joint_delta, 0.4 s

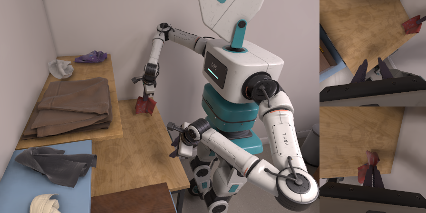R joints 106 48 -125 119 -105 86 68, 403 -321 912, 8 -40 -91, 5 -91 41, 4. L joints 42 68 -60 136 -108 60 44, 339 131 912, 16 -50 -85, -34 -84 43, 40. Torso joints 403. Base. Camera 546 756 1575, -18 -81 -55, -98 20 3

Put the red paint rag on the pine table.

R453550499510402543488503 L498500499499499499499500 T501 B500500500
